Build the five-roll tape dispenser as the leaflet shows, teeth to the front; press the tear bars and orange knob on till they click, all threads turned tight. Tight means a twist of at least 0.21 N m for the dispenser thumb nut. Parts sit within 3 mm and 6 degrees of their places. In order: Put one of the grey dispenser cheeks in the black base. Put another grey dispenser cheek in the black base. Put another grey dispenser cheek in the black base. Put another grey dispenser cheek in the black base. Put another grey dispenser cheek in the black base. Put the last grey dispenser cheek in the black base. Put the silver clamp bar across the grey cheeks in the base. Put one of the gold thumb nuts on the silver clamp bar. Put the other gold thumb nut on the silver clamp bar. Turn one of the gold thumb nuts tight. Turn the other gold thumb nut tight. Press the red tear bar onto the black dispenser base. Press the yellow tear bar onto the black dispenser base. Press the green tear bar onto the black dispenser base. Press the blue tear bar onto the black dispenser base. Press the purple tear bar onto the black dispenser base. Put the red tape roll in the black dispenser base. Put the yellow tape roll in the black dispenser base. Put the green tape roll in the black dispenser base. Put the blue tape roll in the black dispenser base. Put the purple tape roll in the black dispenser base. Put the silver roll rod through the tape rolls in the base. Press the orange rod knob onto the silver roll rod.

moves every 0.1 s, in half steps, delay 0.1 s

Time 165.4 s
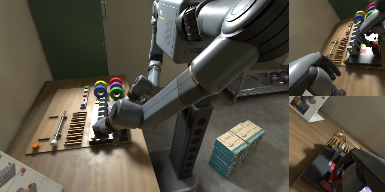C535 R474647409501600498401501484017t516529623i525562624m506562622r486543556e521599501 L468622355499600501581501442032t517478623i526429625m506428625r487459567e544512315

R501500503
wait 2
R500500500t503526491i499487496m500489496
Rt500499500i500499500m500499500
Ri500501500m500501500
Rt500499500i500502500m500502500
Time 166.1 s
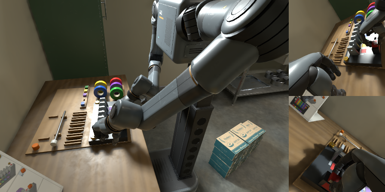C535 R474647409501600499401501484018t516528623i525563624m506563623r486543556e521599501 L468622355499600501581501442032t517478623i526429625m506428625r487459567e545512315

Rt500499500i500502500m500502500
R500498500t500498500i500502500m500502500
R500494500t500491500i501509500m500510501r500498504e493500502
R500490500t500492500i501509500m500510501r500499505
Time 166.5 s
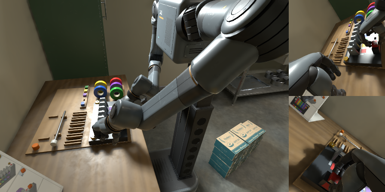C535 R474647409502600499401501484024t516525624i525566624m506566623r486543556e522599501 L468622355499600501581501442032t517478623i526429625m506428625r487459567e544512315

R497478501t500495500i501506500m500507501r500499505
R494462506t500499500m500501500r500499505
R475448527m500499500r500499505
R455446554503502499500r500499504
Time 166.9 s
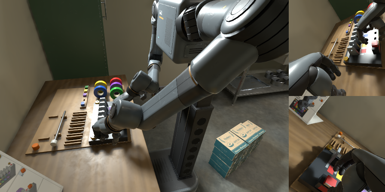C535 R473640410502600498401501484039t516519624i526574624m506574624r487541563e521599501 L468622355499600501581501442032t517478623i526429625m506428625r487459567e544512315

R436464577t500501500e481490553
R424488592
R418498596r500500501
R418500596
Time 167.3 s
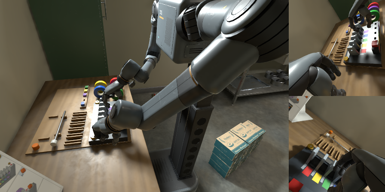C535 R459634427502600499401502485038t516519624i526574624m506574624r487540566e518597512 L468622355499600501581501442032t517478623i526429625m506428625r487459567e544512315

R421500595501500503500e482474568
R421500595
R418500596
R420500597502500501500
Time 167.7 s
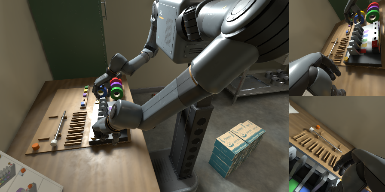C535 R441634448501600500401501484038t516519624i526574624m506574624r487541567e514592526 L468622355499600501581501442032t517478623i526429625m506428625r487459567e544512315

R420500597
R420500597e479464548
R420500597e475462544
R418500596e476464536
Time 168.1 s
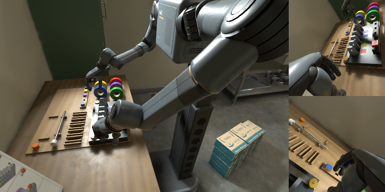C535 R424634469501600500401501484038t516519624i526574624m506574624r487541567e510584537 L468622355499600501581501442032t517478623i526429625m506428625r487459567e544512315

R418502596e475466529
R421504595502500501500e472468524
R427518590e473476516
R433536580e473486503
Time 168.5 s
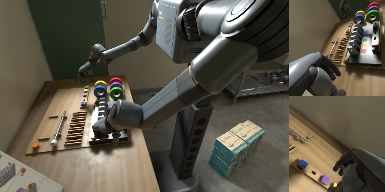C535 R406634490501600501401501484038t516519624i526574624m506574624r487541567e505577544 L468622355499600501581501442032t517478623i526429625m506428625r487459567e544512315

R454566556e481504487
R476586530501500503500e491520473
R492576510
R500552500
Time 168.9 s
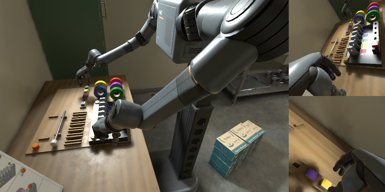C535 R397649501501600501401501484038t516520624i526574624m506574624r487541567e500577542 L468622355499600501581501442032t517478623i526429625m506428625r487459567e545512315

R503528497
R503510499
hold
hold
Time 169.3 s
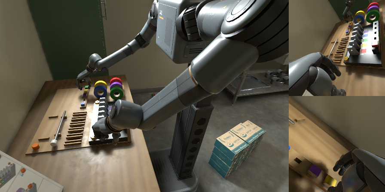C535 R397654501500600501401500484038t516519624i526574624m506574624r487541567e500579539 L468622355499600501581501442032t517478623i526429625m506428625r487459567e544512315

R501510498t500503500i500498500m500498500
R503520499t500505500i500496500m500496500
R503526499t500505500i500496500
R501524498499500502500t500505500i500496500m500496500
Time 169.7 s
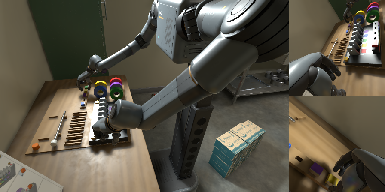C535 R398657501500600501401501484032t517523624i526571624m506571624r487541567e500580538 L468622355499600501581501442032t517478623i526429625m506428625r487459567e544512315

R500514500t500504500i500496500m500496500
Rt500504500i500496500m500496500
Rt500504500i500496500m500496500
Rt500504500i500496500m500501500
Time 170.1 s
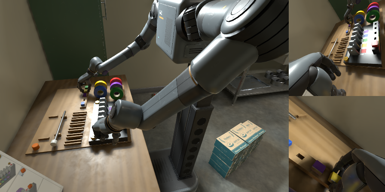C535 R398659501500600501401500484023t517527624i525566624m506567625r487541567e500581536 L468622355499600501581501442032t517478623i526429625m506428625r487459567e544512315

Rt500499500i500495500
R500496500t501513496i500494498m500493497r500500499
R500482500t503527490i499488496m500486495r500500497
R500462500t505538483i499483493m500482493
